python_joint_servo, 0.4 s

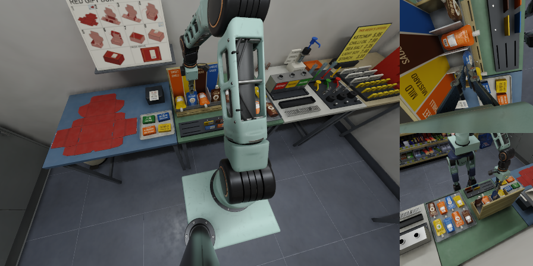R joints 4 42 13 88 -12 44 -78, 617 43 185, 12 1 -99, -99 -1 -12, 5. Torso joints 438. Base. Camera -15 121 757, 49 -10 -87, -20 -98 0
arm.servo_j([0.077, 0.735, 0.218, 1.538, -0.211, 0.773, -1.356])
arm.gripper.move(0.005)
torso.move(0.438)
base.move(0.000, 0.000, 0.000)

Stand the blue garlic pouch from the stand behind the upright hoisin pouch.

arm.servo_j([0.077, 0.794, 0.235, 1.283, -0.184, 1.080, -1.400])
arm.gripper.move(0.006)
